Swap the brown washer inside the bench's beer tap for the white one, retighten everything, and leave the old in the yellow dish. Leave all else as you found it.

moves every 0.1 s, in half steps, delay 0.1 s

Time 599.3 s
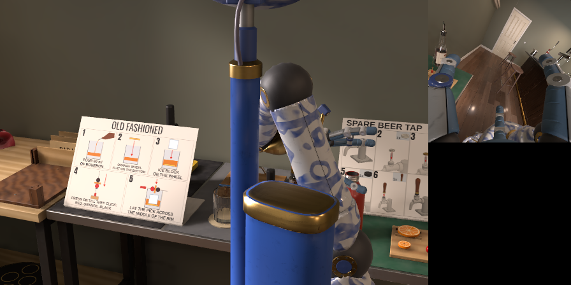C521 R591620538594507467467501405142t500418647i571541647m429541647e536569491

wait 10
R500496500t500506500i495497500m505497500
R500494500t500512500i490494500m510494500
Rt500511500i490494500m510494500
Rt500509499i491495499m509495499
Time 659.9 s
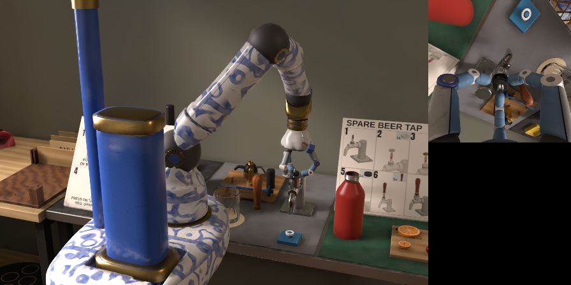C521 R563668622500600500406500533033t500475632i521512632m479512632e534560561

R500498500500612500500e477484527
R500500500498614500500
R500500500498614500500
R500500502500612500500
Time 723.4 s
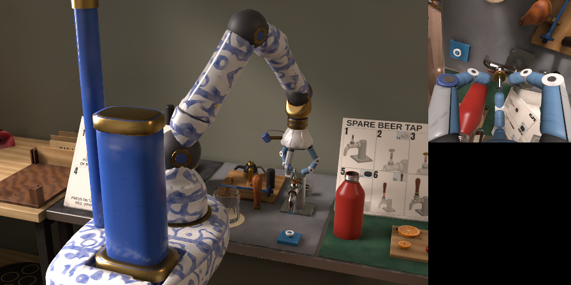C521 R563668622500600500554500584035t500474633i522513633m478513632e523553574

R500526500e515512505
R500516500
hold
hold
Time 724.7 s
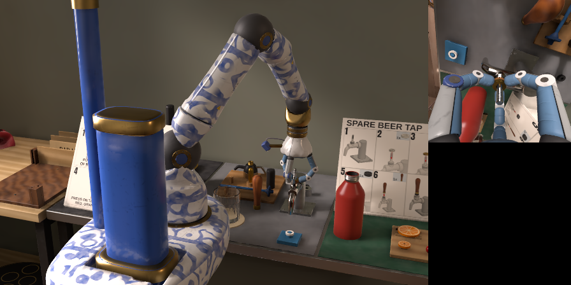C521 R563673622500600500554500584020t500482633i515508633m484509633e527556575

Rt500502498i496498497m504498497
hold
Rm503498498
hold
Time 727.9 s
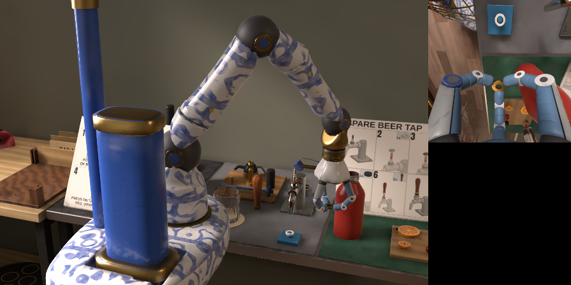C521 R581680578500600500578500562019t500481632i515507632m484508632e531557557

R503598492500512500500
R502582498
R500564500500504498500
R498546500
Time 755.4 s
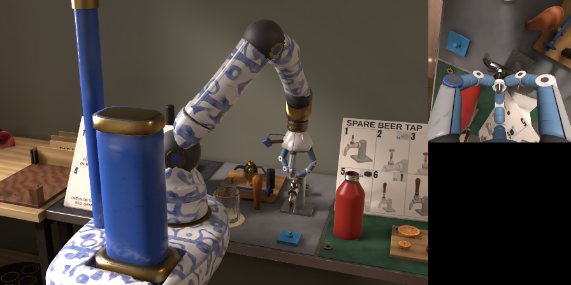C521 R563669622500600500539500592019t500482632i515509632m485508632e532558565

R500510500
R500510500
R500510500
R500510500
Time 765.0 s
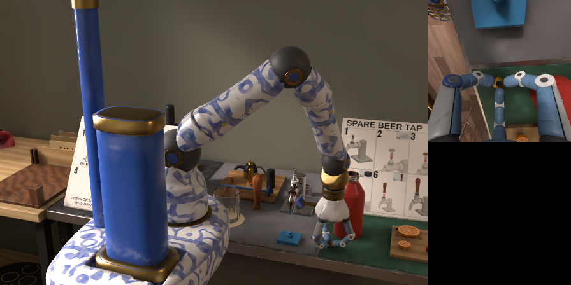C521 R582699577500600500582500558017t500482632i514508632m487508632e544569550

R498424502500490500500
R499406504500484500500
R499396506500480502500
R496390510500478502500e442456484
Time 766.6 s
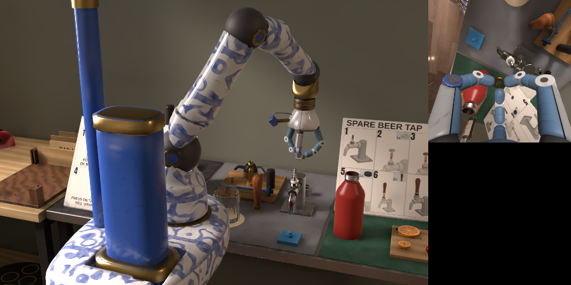C521 R565652617500600499536501593017t500482632i514508632m487508631e521550559

R489546527502492500500
R496534510
R500518500
hold
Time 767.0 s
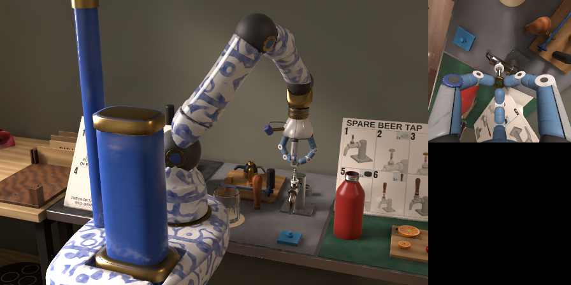C521 R563660622500600500532500595017t500482632i514508632m487508631e527554564

hold
hold
R498500500
R498502500
R498504500
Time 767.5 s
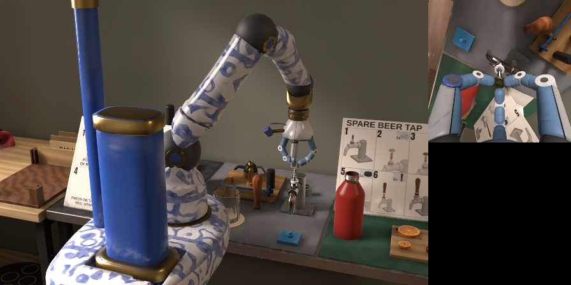C521 R563661622500600500532500595017t500482632i514508632m487508631e528554564

R500506500
R500506500
hold
R500502500
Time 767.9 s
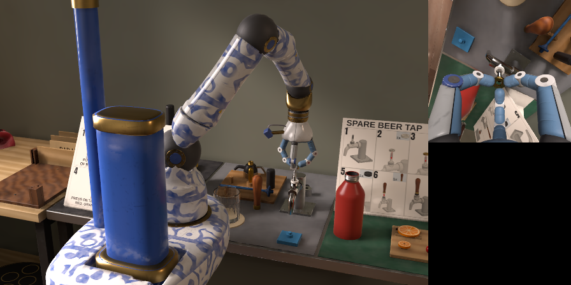C521 R563662622500600500532500595017t500482632i514508632m487508631e528555564

R500502500
R500502500
R500502500
R500502500
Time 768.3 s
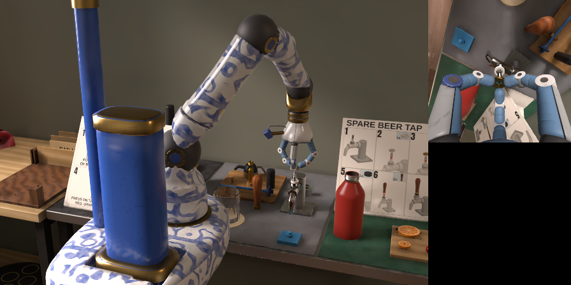C521 R563662622500600500532500595017t500482632i514508632m487508631e528555564

R500502500
R500504500
R500508500
R500510500
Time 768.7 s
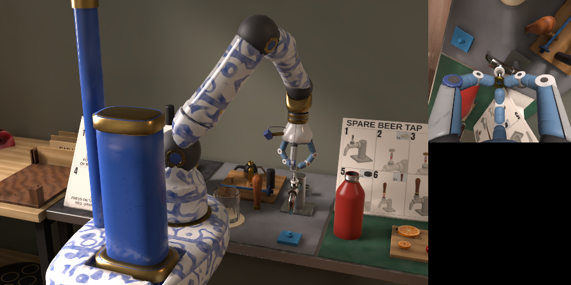C521 R563663622500600500532500595017t500482632i514508632m487508631e529555564

R500510500
R500510500
R500510500
R500510500
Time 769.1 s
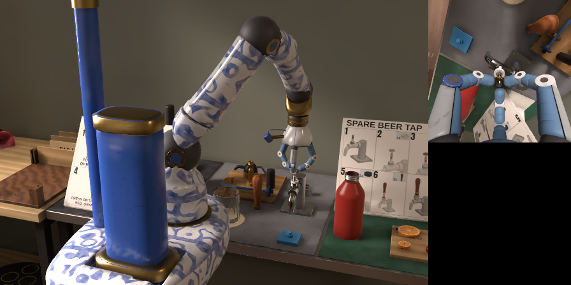C521 R563666622500600500532500595017t500482632i514508632m487508631e530556565

R500508500
R500508500t500503498m502499499
R500510500
R500510500e509508497
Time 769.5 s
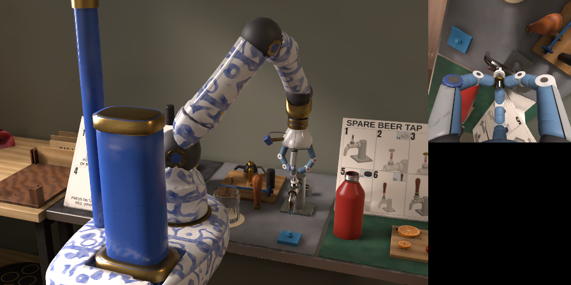C521 R563668622500600500532500595017t500482632i514508632m487508632e531557565

R500510498
R500510498
R500510500
R500510500
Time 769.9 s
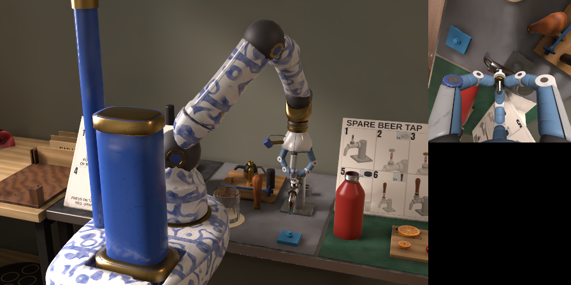C521 R563670622500600500532500595017t500482632i514508632m487508632e532558565

R500508500
R500508500
R500508500
R500506500
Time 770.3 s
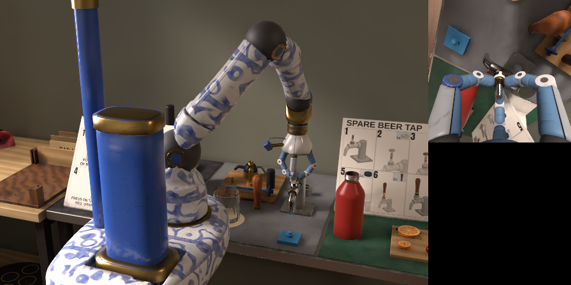C521 R563672622500600500532500595017t500482632i514508632m487508632e533559566

R500504500
R500500500
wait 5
Rt500502499i498498499m501499499
Rt500501500i499500500m501500500
Rt500499500i501500500m499500500
Rt500498500i502501500m498501500
Rt500497500i503501500m497502500
Rt500495500i504503500m495503500
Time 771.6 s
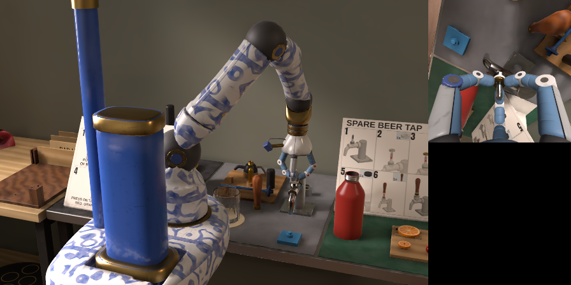C521 R563672622500600500532500595019t500481632i515509632m486508631e533559566

Ri505503501m494503501
Rt500497501m495503501
hold
hold
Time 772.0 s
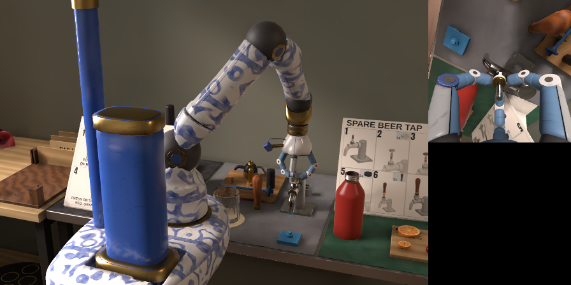C521 R563672622500600500532500595030t500477632i520512632m480511632e533559566

R500492500
R500478500i501500500
R500462500t500496500i504502500m496502500
R500450500t500493500i507504500m494504500
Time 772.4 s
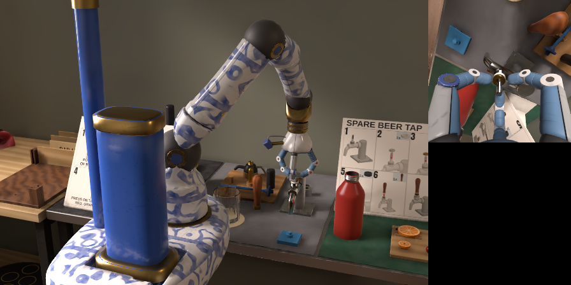C521 R563668622500600500532500595033t500475633i521512633m478512632e531557565

R503446509500498500500t500493500
R510450526500496500500
R519462552500492500500
R530480576498490500500m499500500
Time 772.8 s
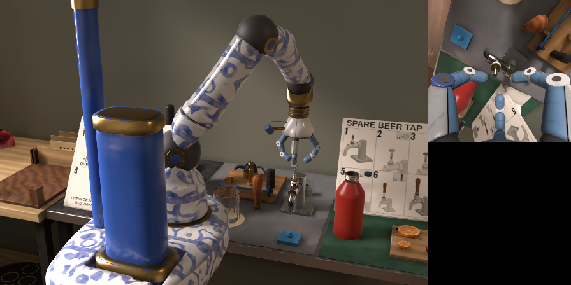C521 R564658626500600500530500595046t500469633i527516633m473516632e528555565

R537494590498488500500e552550554
R538500596500486500500
R538504596502484500500
R536508596502484498500
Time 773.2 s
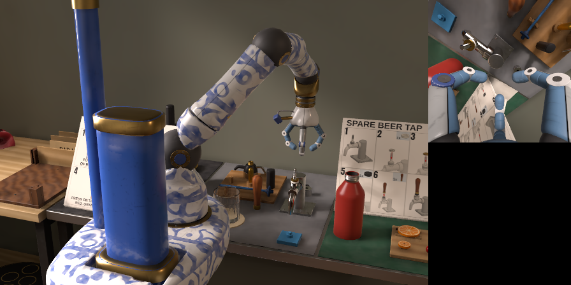C521 R572657644499600499521501598047t500468633i527516633m473516632e537564575

R534528587500484498500
R527558568500484498500
R518582548502484498500
R513596531502486498500e525562531
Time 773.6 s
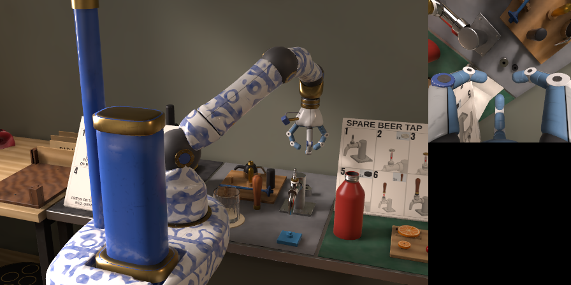C521 R579665661499600499509501600047t500468633i527516633m473516632e544578590

R507596517502488498500e523554520
R503588507500490498500e518546513
R502568502500492498500
R500548500
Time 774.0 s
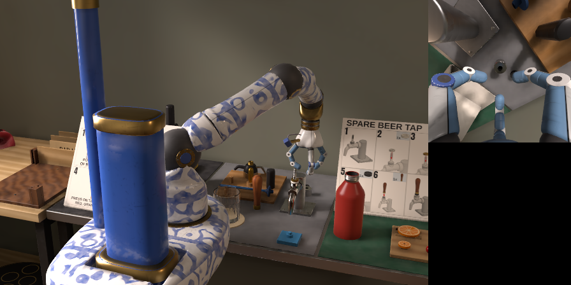C521 R580685664500600499500501600047t500468633i527516633m473516632e549592596

R500528500
R500512500
R500504500
hold
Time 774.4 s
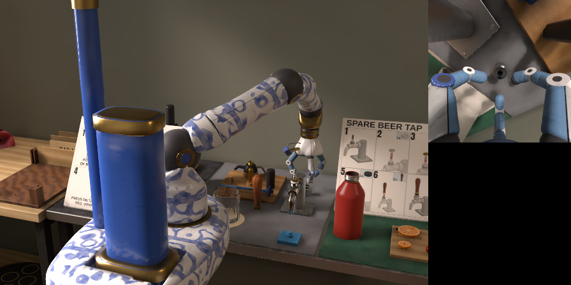C521 R580689664500600499500501600047t500468633i527516633m473516632e550594597

hold
R500516500
R500534500
R502544500
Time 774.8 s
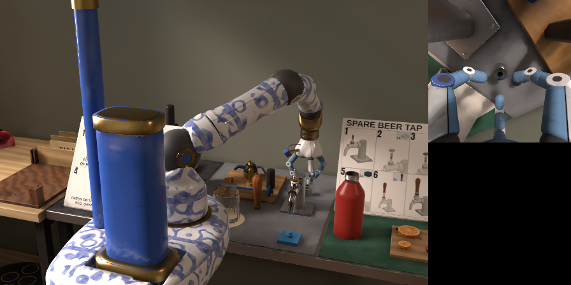C521 R580691664500600500500500600047t500468633i527516633m473516632e550594597

R502544500
R500542500502498500500
R500534500
R500520500
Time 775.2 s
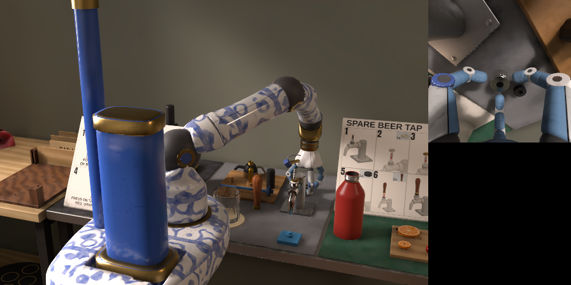C521 R580701664500600500499500600047t500468633i527516633m473516632e551600599

R500506500
hold
Rt500502500i498499500m502499500
Rt500504500i496497500m504498500
hold
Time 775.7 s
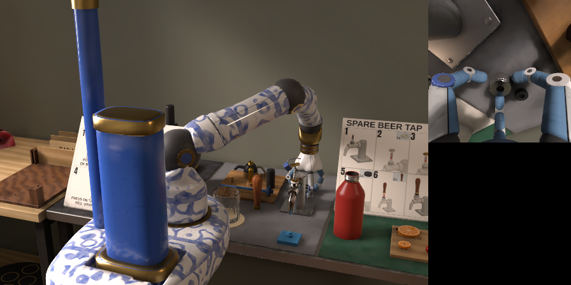C521 R580702664500600500499500600046t500469633i527516633m473515632e551601599

Ri496497500m504498500
Rt500506500i495498500m504498500
Ri495498500m504498500
Ri495498500m504497500
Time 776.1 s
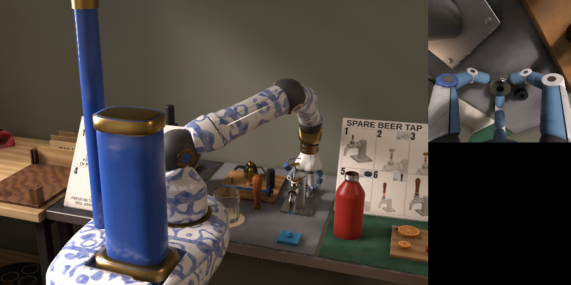C521 R580702664500600500499500600033t500476633i521512633m479513632e551601599

Rt500503500i496497500m504497500
Rt500499499i499499499m501499499
Rt500501498i497498497m503499498
Rt500503497i494497496m506497496
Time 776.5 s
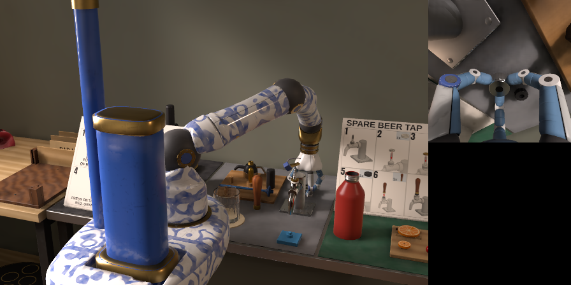C521 R580702664500600500499500600030t500476632i520511633m480511632e551601599

Rt500505497i493496496m507496496
Rt500504498
Rm506497497
hold
hold
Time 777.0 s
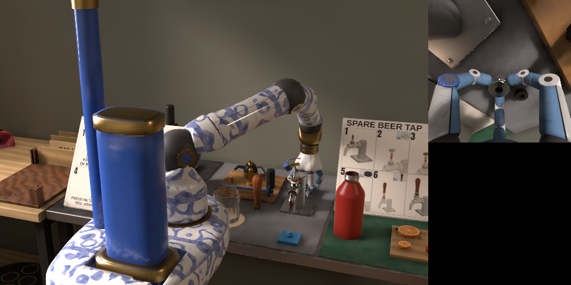C521 R580702664500600500499500600028t500477632i519510632m481511632e551601599

R500486500
R500470500500498500500
R500454500500484500500
R500444498500468500500
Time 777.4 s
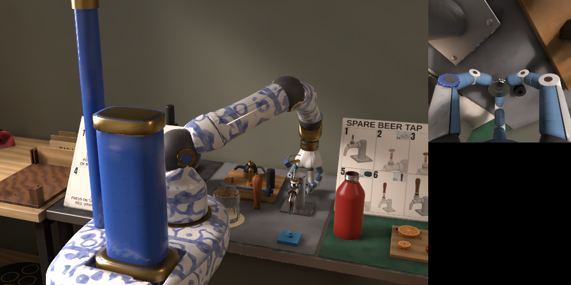C521 R580697664500600500494500600028t500477632i519510632m481511632e551598598

R499426496500442500500e502470476
R497410493500422500500e501464470
R496406489500410500500e500464467
R494410487500404502500e500468467
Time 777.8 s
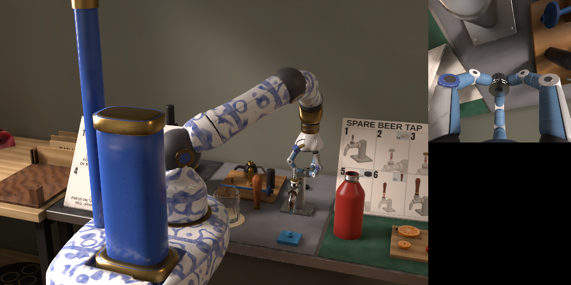C521 R580682663500600501453500588028t500477632i519510632m481511632e551592594

R493416481498404502500e500470465
R490420476500404502500e499468461
R485426467500402502500e498468455
R483432458500402500500e499470447
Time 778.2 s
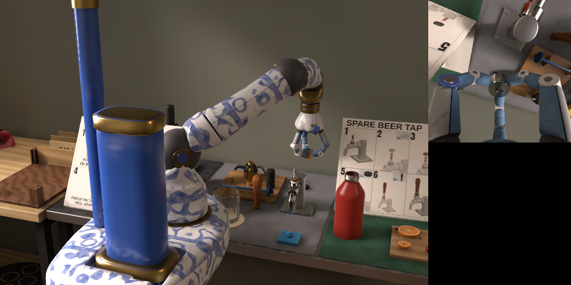C521 R578664659500600500407500537028t500477632i519510632m481511632e551585586

R479444448500402500500
R474458437500402502500
R472474428498402502500
R469488422498402502500e502490415
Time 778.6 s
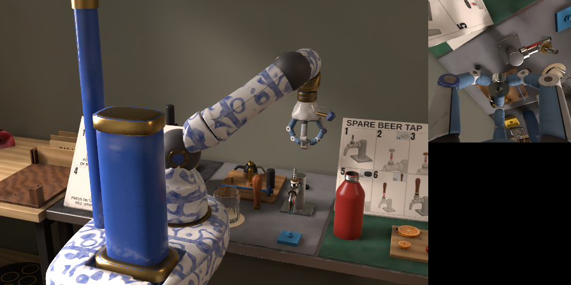C521 R573654647501600500406501467028t500477632i519510632m481511632e550578573

R466498415500402502500e504498407
R465504411500406502500e500504405
R468512417500418502500m505496497
R471518430500434502500
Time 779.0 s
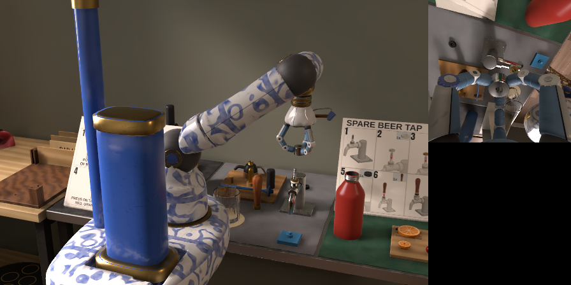C521 R566653630501600500448501414028t500477632i519510632m481511632e550576554

R483524457500458502500
R491526482498480502500
R498518498
hold
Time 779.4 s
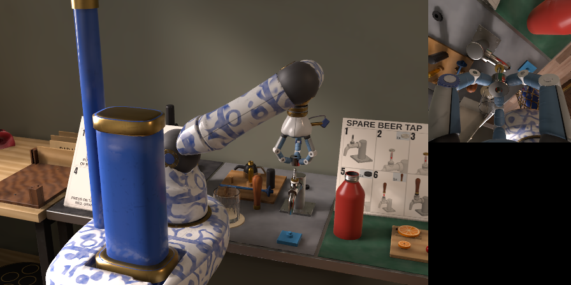C521 R563658622501600500473500404028t500477632i519510632m481510632e549578544

hold
hold
hold
R498504500
R498506500
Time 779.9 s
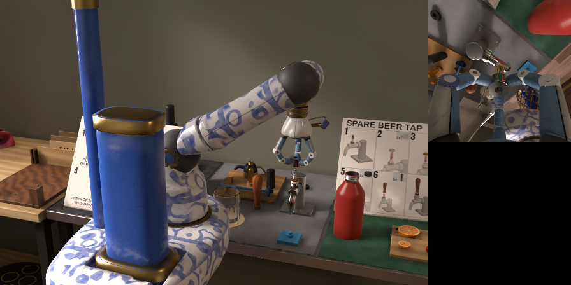C521 R563659622500600500472500404028t500477632i519510632m481510632e550579544

R500506500
R500506500
R500504500
R500504500
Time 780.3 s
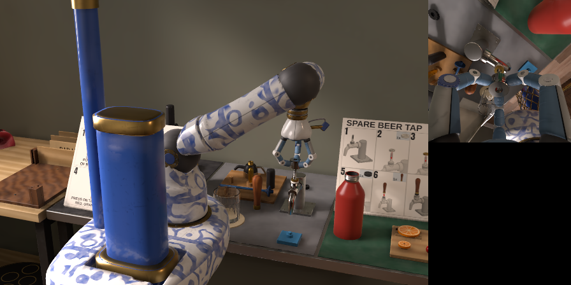C521 R562660622500600500472500404028t500477632i519510632m481510632e550579544

hold
R500504500
hold
R500504500
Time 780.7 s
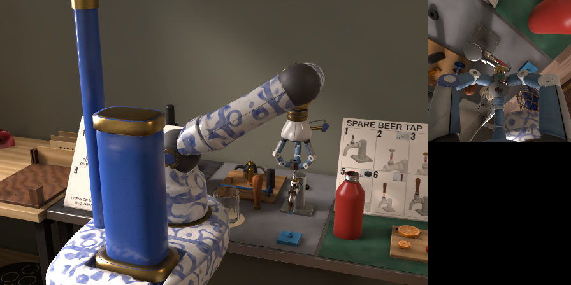C521 R563661622500600500472500404028t500477632i519510632m481510632e550580544

R500506500
R500508500
R500510500
R500510500
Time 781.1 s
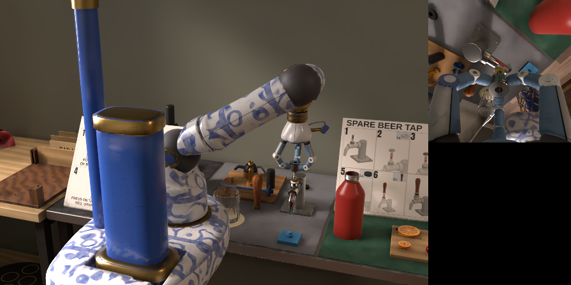C521 R563662622500600500472500404028t500477632i519510632m481510632e551580544

R500510500
R500508500
R500510500
R500510500
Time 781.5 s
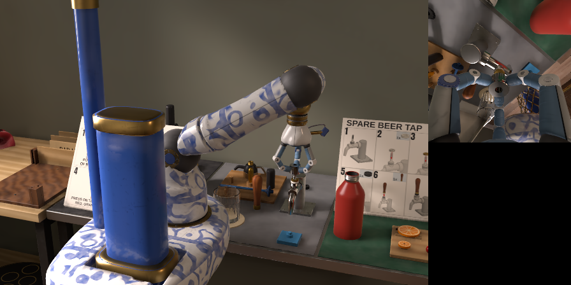C521 R563665622500600500472500404028t500477632i519510632m481510632e551581545

R500510500
R500510500
R500510500
R498510500
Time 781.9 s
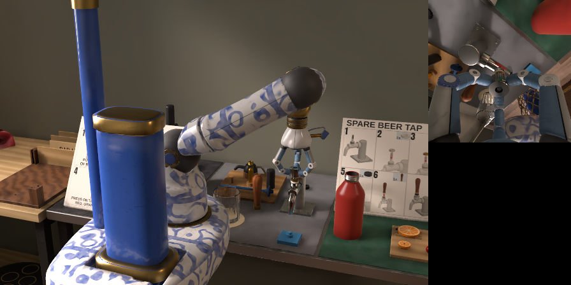C521 R563667622500600500472500404028t500477632i519510632m481510632e552582545

R498508500
R500508500
R502510500
R500510500
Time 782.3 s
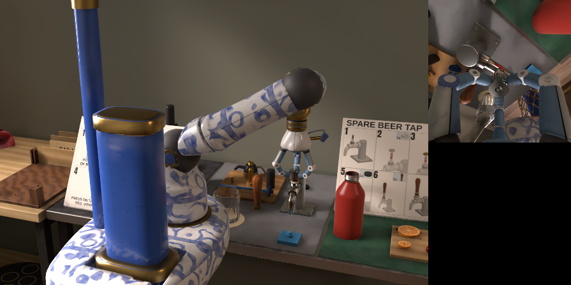C521 R563669622500600500472500404028t500477632i519510632m481510632e552582545

R500510500
R500510500
R500510500
R500508500
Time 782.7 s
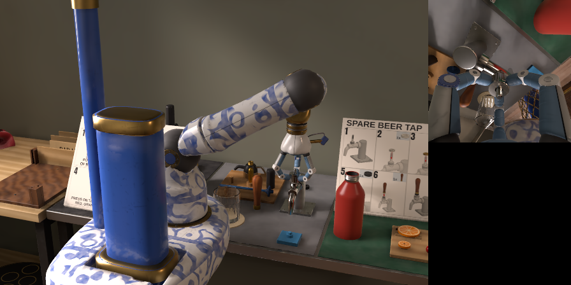C521 R563671622500600500472500404028t500477632i519510632m481510632e553583546

R500506500t500503499i495496497m506496496
R500506500
R500506500
R500506500e505510497
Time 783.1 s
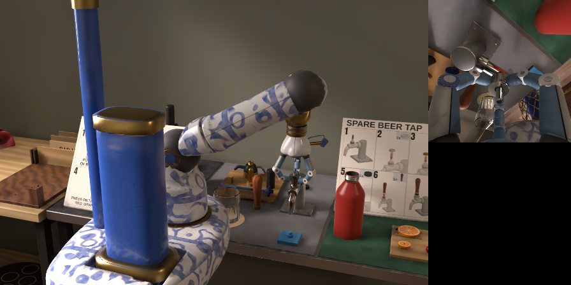C521 R563673622500600500472500404028t500476632i519510632m481510631e553584546

R500506500
R500500500
hold
hold
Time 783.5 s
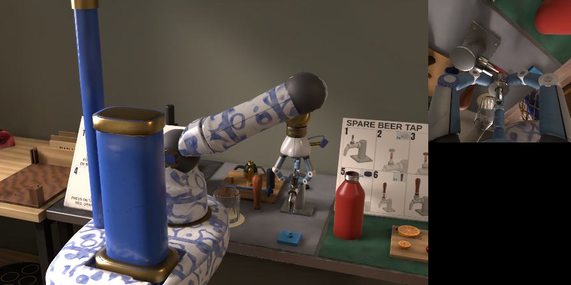C521 R563673622500600500472500404028t500476632i519510632m481510631e554585545

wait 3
R500500502500502500500
R500500502500516500500t500505498i493496496m507496496
R500500500500534500500
R500500502500566500500i492496496m507495496
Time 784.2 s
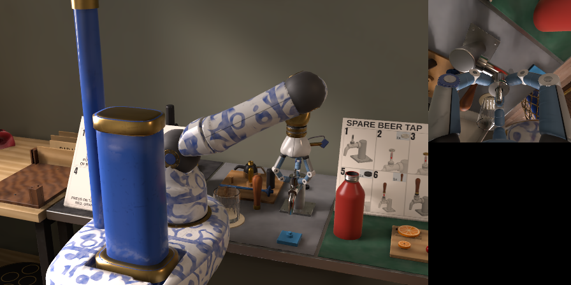C521 R562673622500600500465500406028t500477632i519509632m481510631e553585546

R500500502500594500500
R500500502500610500500
R500500502500612500500e482468519
R500500502500612500500
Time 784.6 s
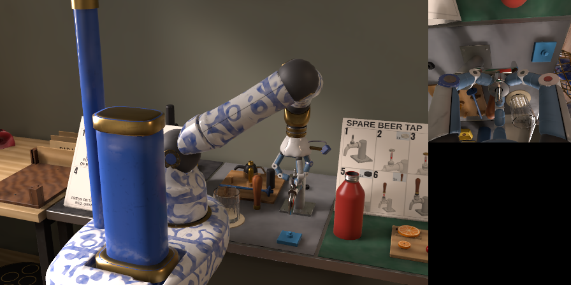C521 R562673622500600500414500449028t500477632i519509632m482510631e550578549

R500500502500612500500
R502500502500612500500e478468525
R502500502500612500500
R502500500500612500500
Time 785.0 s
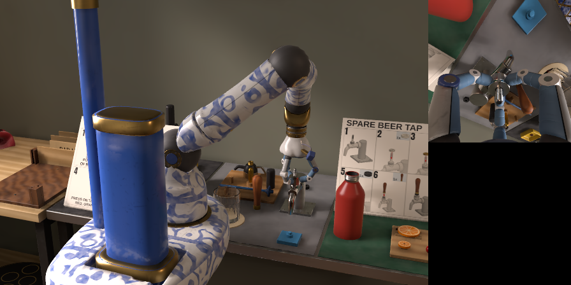C521 R562673622500600500404500528028t500477632i519509632m482510631e546571553

R502500500500612500500e477474527
R502500500500612500500
R502500500500612500500
R502500500498612500500i491497496m505494496
